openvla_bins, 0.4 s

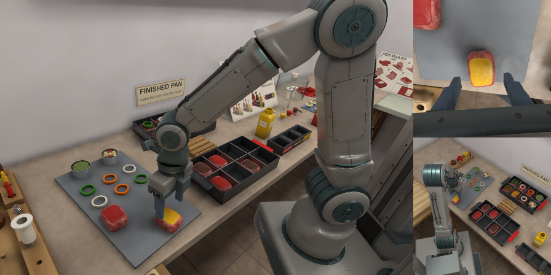R -95 174 640, -12 84 53, 54 -39 75, 66. Base. Camera 578, 12 -84 -53

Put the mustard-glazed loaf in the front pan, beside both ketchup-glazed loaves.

125 149 141 128 128 128 139 128 128 128
